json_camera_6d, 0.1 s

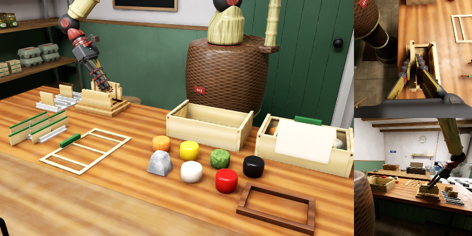R -296 -142 1235, 50 86 12, -44 37 -82, 11. Base. Camera 472, 0 -91 -41
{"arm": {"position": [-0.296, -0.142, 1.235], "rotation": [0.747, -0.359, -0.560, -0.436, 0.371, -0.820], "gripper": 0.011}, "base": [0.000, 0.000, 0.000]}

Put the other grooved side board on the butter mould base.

{"arm": {"position": [-0.295, -0.137, 1.237], "rotation": [0.747, -0.359, -0.560, -0.436, 0.371, -0.820], "gripper": 0.000}, "base": [0.000, 0.000, 0.000]}
